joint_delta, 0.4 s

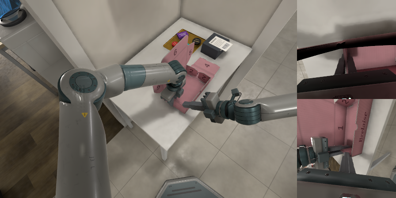R joints 76 44 -102 127 -156 45 -22, 580 -40 891, 53 57 -62, -51 -38 -78, 0. L joints 96 10 -120 84 -81 62 -69, 635 12 826, 1 0 -100, 66 -75 1, 9. Torso joints 698. Base. Camera 288 115 1539, 48 2 -88, -14 -99 -10

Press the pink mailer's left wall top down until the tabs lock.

R487489493478493495502502 L497500502496504500495499 B500500500
